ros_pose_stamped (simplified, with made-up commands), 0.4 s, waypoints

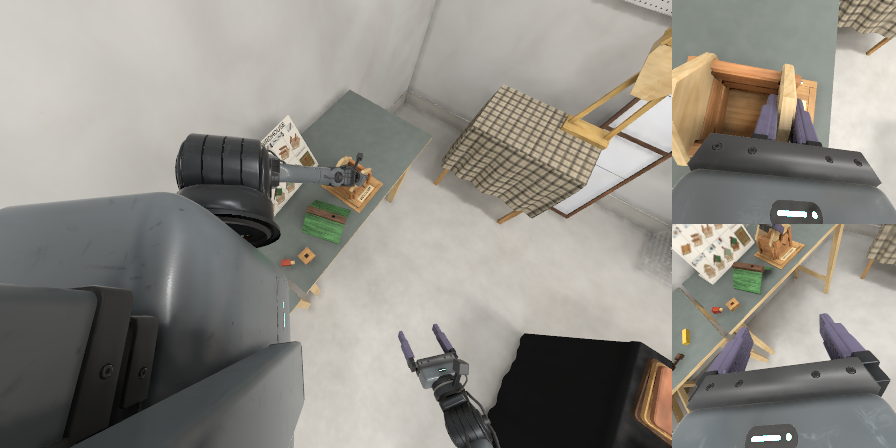R 396 -29 333, -8 81 -58, 100 6 -5, 94. L 360 648 122, 46 47 -75, 70 -71 -1, 21. Base. Camera 166 56 1042, 4 36 -93, 99 -11 0
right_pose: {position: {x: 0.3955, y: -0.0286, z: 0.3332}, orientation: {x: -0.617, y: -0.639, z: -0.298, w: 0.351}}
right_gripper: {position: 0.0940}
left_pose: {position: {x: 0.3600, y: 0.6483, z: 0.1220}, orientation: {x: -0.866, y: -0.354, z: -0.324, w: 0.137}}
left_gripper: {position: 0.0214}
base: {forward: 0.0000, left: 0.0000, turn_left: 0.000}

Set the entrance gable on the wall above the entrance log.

right_pose: {position: {x: 0.3950, y: -0.0288, z: 0.3334}, orientation: {x: -0.617, y: -0.639, z: -0.298, w: 0.350}}
left_pose: {position: {x: 0.3579, y: 0.6476, z: 0.1108}, orientation: {x: -0.874, y: -0.358, z: -0.304, w: 0.125}}
left_gripper: {position: 0.0004}
base: {forward: 0.0000, left: 0.0002, turn_left: 0.000}
